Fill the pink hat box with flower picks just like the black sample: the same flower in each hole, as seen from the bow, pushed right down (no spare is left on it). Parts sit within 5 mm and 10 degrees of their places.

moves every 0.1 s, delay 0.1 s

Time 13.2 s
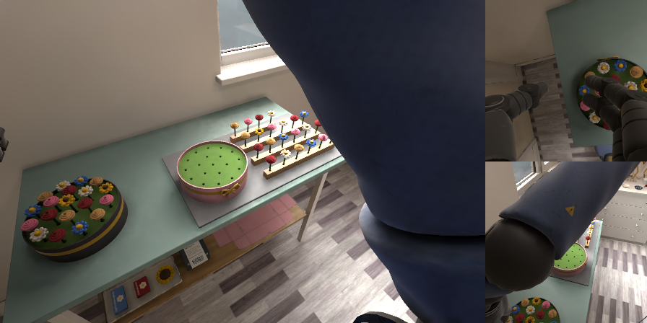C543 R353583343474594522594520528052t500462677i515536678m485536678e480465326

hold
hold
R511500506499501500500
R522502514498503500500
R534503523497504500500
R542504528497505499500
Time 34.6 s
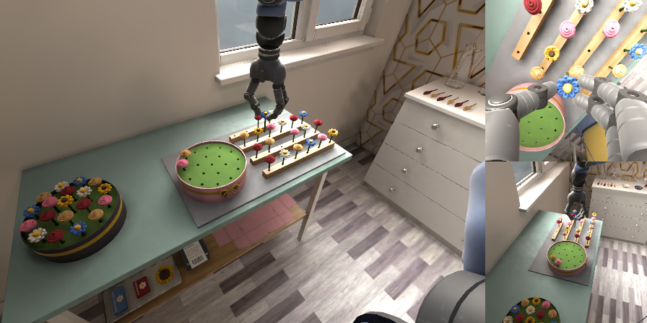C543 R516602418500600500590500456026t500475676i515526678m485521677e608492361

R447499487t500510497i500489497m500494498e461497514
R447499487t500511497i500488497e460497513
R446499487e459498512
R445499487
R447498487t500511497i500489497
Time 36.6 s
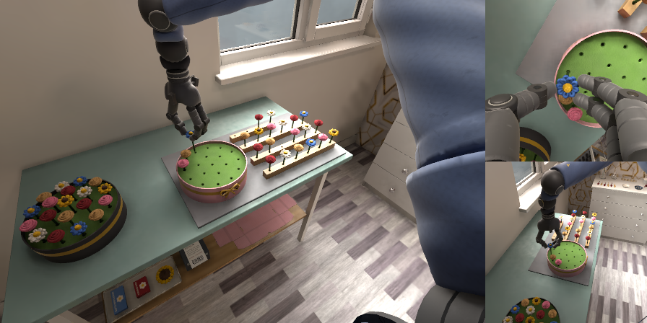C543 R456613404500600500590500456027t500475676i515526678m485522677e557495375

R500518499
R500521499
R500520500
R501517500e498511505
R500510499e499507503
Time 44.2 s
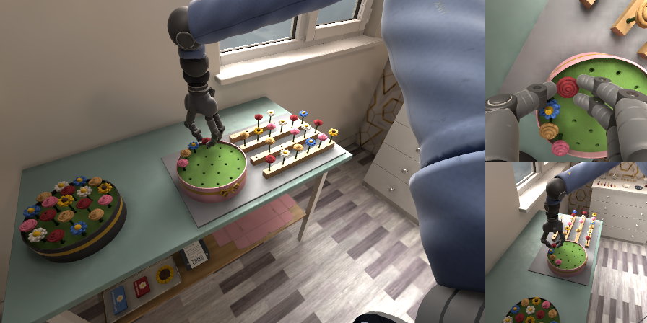C543 R467624411500600500590500456026t500475676i515525677m485522677e565502378

Rt500510497i500491498m500494499
R499501498t500501500i500499500m500499500
Rt500498500i500501500m500501500
R499500499t500497500i500502500m500503500
R500495499t500496500i500504500m500504500
R500484498t500494500i500507500m500508500
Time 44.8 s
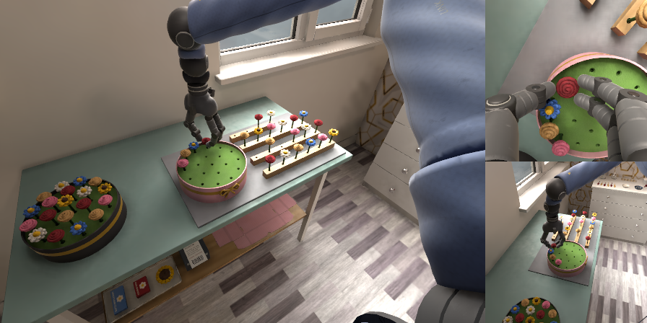C543 R467624411500600500590500456030t500473676i515526677m485523677e564502378

R505474497t500491500i500510500m500512500
R520472494500502500500m500510501
R537479492500505500500m500506501
R549490491500508500500e547497491
R554498490500509500500e550501490
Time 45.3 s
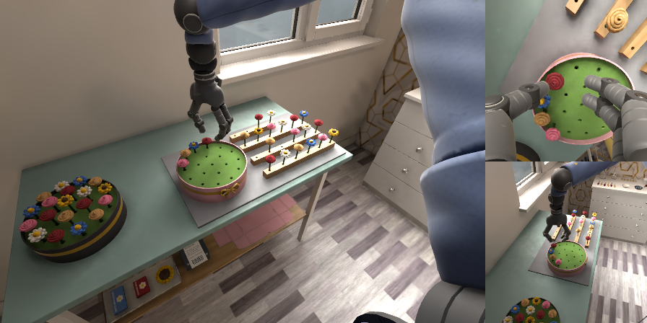C543 R476615409500600500588500453050t500463676i515536678m485536678e575497375

R554501489499509500500e550505489
R553501488499509499500
R554500489500509499500
R555501488500509499500
R555501488499509499500e550510481
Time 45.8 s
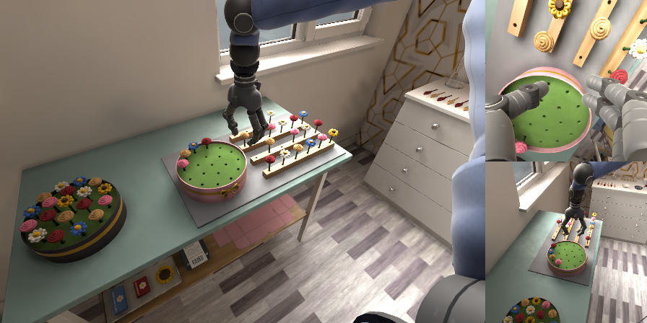C543 R504615404499600501579501439051t500463676i515537678m485536678e603499367

R553501489499508499500e546509479
R551503490500508499500e545512479
R543507491500507499500e538515483
R527513493500506499500e523514491
R514515496500504499500
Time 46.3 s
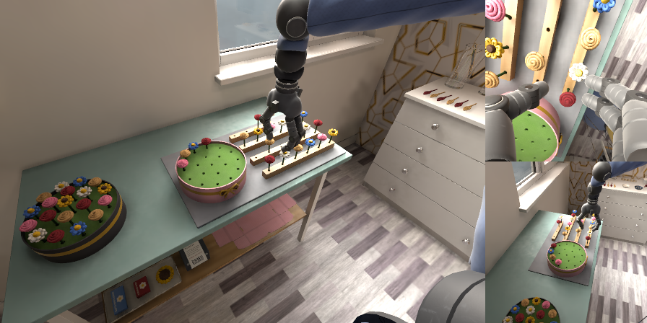C543 R531618399499600500569501428051t500463676i515537678m485536678e628505357

R505508498
hold
hold
hold
hold
R499509498t500501500i500498500m500498500
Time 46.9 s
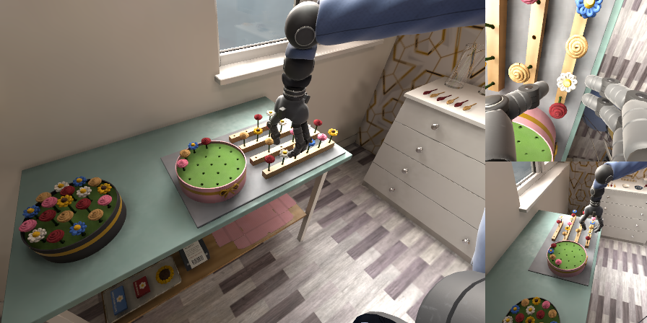C543 R535622398500600500567500425051t500463676i515537678m485536678e631507356

R498518497t500510500i500490500m500489500
R499516498t500511500i500489500m500488500
R499507499t500511500i500489500m500489500
Rt500502500i500498500m500498500
Rt500508498i500494499m500494498
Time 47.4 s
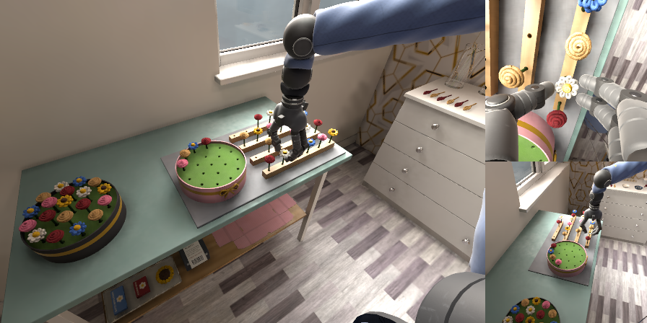C543 R535628397500600500567500425031t500473676i515527678m485525678e630510357

Rt500515495i500488497m500488496
R499497499t500520493i500484495m500484495
R499487499t500518493
R499474499t500518493i500485495m500485495e502489494
R497460499t500517494m500486496e501482491
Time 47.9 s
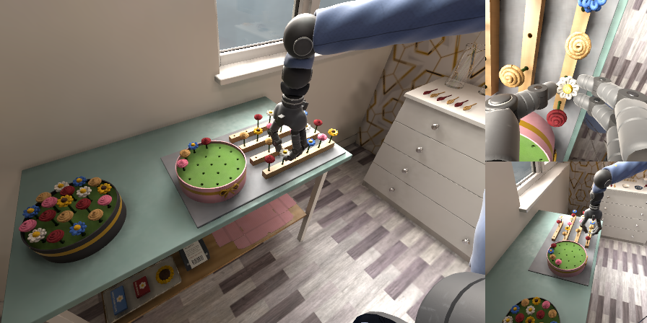C543 R535626397500600500567500425026t500476676i515525678m485523677e630510357

R493453500t500516494i500486496m500487496e496479492
R481454503e482469496
R469461506t500515495i500487496m500488496e468463502
R457474509e458470511
R450488511t500514495i500488496e454484518
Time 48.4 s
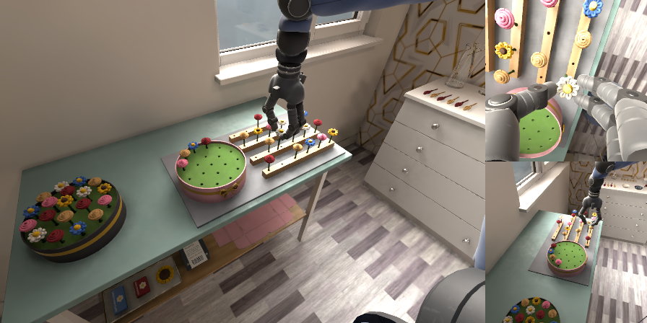C543 R525603400500600501567500425026t500476676i515525678m485523677e618492355

R447496512e453493521
R447498512m500489496e453497521
R447498511500500501500e453498520
R448499510e454500517
R449499511e454502516
